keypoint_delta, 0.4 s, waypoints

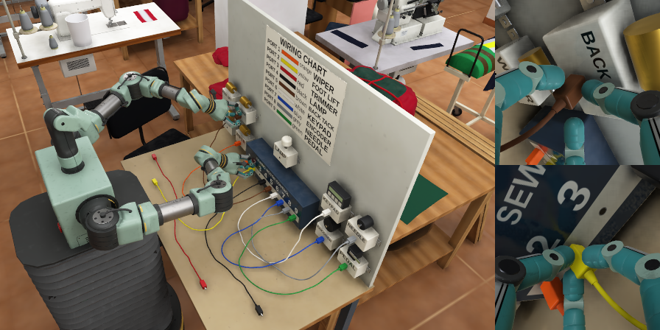R 38 1209 1300, 73 57 37, -46 82 -35, 10, tips 0 -12 147, 12 6 143, -13 4 143. L -20 1059 1464, 70 58 41, 46 -81 37, 28, tips 0 13 147, 26 -5 144, -21 -16 140. Base. Camera 1287, 2 68 74, 100 -2 0

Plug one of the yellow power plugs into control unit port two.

R501501501496509496505492503t500502500i476494486m525496486 L504501503502495502496505497t500513504i499500500m501500500
